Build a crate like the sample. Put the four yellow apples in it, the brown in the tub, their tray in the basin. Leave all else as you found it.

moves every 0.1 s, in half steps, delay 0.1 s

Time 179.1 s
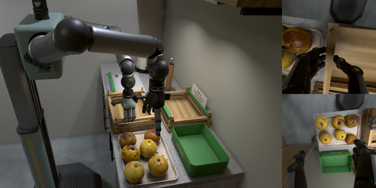C532 R521641425501600500479500598126t500425645i523574647m500574647r477574647e455548396 L494695491503600494472507596016t500519645i523485647m500485646r477485646e464593558

L496506502
hold
hold
Lt500488496i500507498m500509497r500507498
Lt500499500i500501500m500501500r500501500
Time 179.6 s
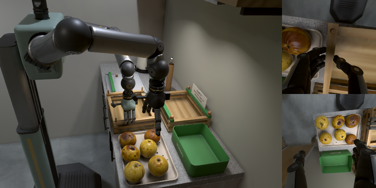C532 R521641425501600500479500598126t500425645i523574647m500574647r477574647e455548396 L494696491503600494472507596016t500519645i523485647m500485646r477485646e464595558

Lt500501500i500499500m500499500r500499500
hold
Lt500500499i500499500m500499500r500499500
L497492504i500499500m500499500r500499500
L497472504t500504500i500495500m500495500r500494500e502478499
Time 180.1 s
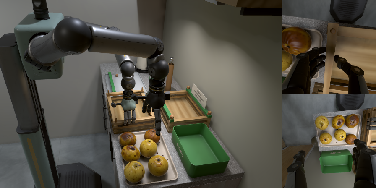C532 R521641425501600500479500598126t500425645i523574647m500574647r477574647e455548396 L494696491503600494472507596020t500521645i523484647m500484647r477483647e464595558

L496448509t500508500i500491500m500491500r500492500
L488430529500492500500m500492500
L480426553498484501500t500504500m500495500
L476446580500474500500t500501500e503458584
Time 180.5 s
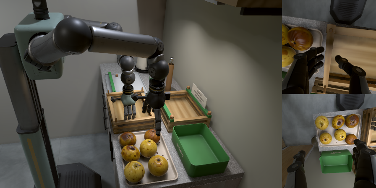C532 R521641424501600500479500598126t500425645i523574647m500574647r477574647e455548396 L493687494503600494470507595032t500527645i523477647m500477647r477477647e465588562

L470476596501466502500t500499500e496464585
L466492600501462502500e491482588
L466500600501462502500e486500595
L466502600501462502500t500499500e480506593
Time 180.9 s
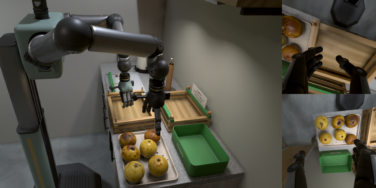C532 R521641425501600500479500598126t500425645i523574647m500574647r477574647e455547396 L487679512505600494449507586035t500528645i523475647m500475647r477475647e464581582

L468500600500462500500e474504590
L466502600500462500500
L466502600500462500500
L468500600500464500500
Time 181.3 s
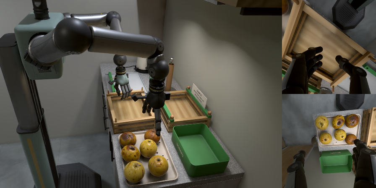C532 R521641424501600501479500598126t500425645i523574647m500574647r477574647e455548396 L481680534506600495426507567034t500527645i523475647m500475647r477475647e459582604

L468502600501464502500e452500585
L468502600501462502500e446500579
L469502597500462500500e439500578
L467502602500462500500e430500578
